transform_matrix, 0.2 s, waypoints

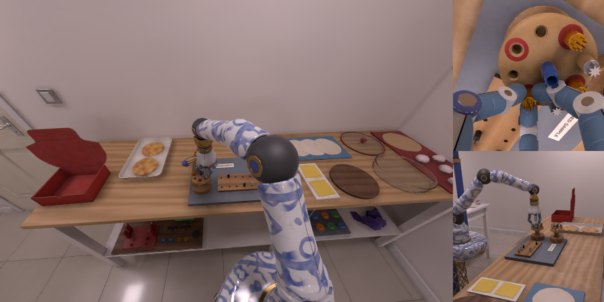R 480 321 128, 2 1 -100, 98 19 2, 6, tips 0 -11 145, 10 6 145, -10 6 145. Base. Camera 21 162 686, 74 11 -66, 15 -99 0
matrix: -0.186 0.982 0.021 0.480 0.983 0.186 0.012 0.321 0.008 0.023 -1.000 0.128; gripper: 0.006; thumb: 0.000 -0.011 0.145; index: 0.010 0.006 0.145; middle: -0.010 0.006 0.145
base: 0.000 0.000 0.000

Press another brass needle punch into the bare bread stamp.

matrix: -0.192 0.981 0.008 0.480 0.981 0.192 0.002 0.323 0.001 0.008 -1.000 0.122; gripper: 0.008; thumb: 0.000 -0.012 0.146; index: 0.011 0.006 0.146; middle: -0.011 0.006 0.146
base: 0.000 0.001 0.000
